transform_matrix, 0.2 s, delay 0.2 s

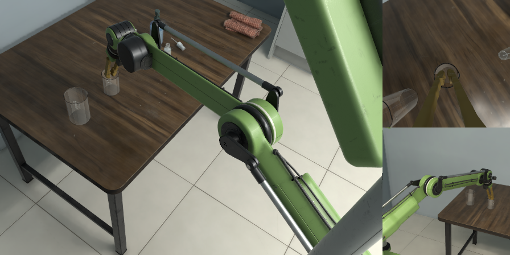R 454 1046 94, 15 36 -92, 93 -38 0, 6. Camera -336 353 1043, 59 25 -77, 49 -86 10
matrix: 0.349 0.926 0.145 0.454 0.854 -0.378 0.358 1.046 0.387 -0.001 -0.922 0.094; gripper: 0.006

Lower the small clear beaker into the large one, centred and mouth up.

matrix: 0.350 0.926 0.144 0.454 0.854 -0.378 0.357 1.046 0.385 -0.001 -0.923 0.082; gripper: 0.028
